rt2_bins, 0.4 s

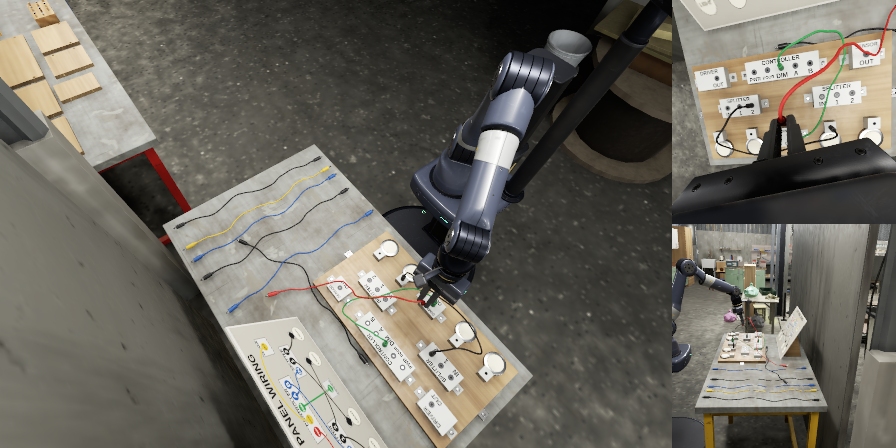R 496 264 197, 25 8 -96, 16 -99 -4, 10. Base. Camera 841 326 1008, -32 -39 -87, -80 60 3

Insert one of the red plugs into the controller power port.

0 178 177 85 129 77 136 255 128 128 128
